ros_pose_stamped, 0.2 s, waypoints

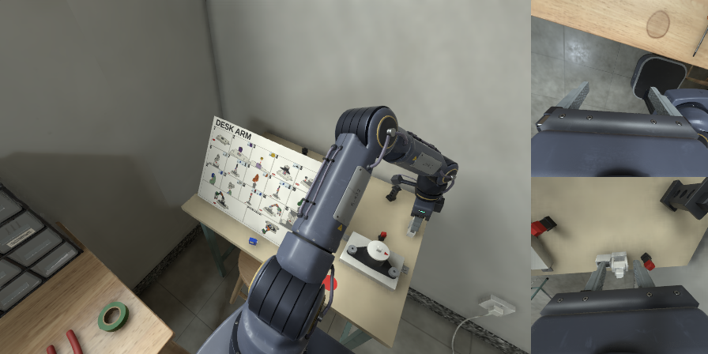R -156 -692 38, -20 0 -98, 1 -100 0, 50. L 190 470 235, 0 0 -100, 17 -99 0, 110. Base. Camera 14 -67 715, 38 -56 -74, -83 -56 0
right_pose: {position: {x: -0.1560, y: -0.6923, z: 0.0385}, orientation: {x: 0.995, y: 0.003, z: -0.101, w: 0.002}}
right_gripper: {position: 0.0497}
left_pose: {position: {x: 0.1896, y: 0.4696, z: 0.2347}, orientation: {x: 0.996, y: 0.084, z: 0.000, w: 0.001}}
left_gripper: {position: 0.1100}
base: {forward: 0.0000, left: 0.0000, turn_left: 0.000}

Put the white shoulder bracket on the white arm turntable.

right_pose: {position: {x: -0.1559, y: -0.6926, z: 0.0387}, orientation: {x: 0.994, y: 0.002, z: -0.105, w: 0.004}}
right_gripper: {position: 0.0097}
base: {forward: 0.0001, left: 0.0000, turn_left: 0.000}
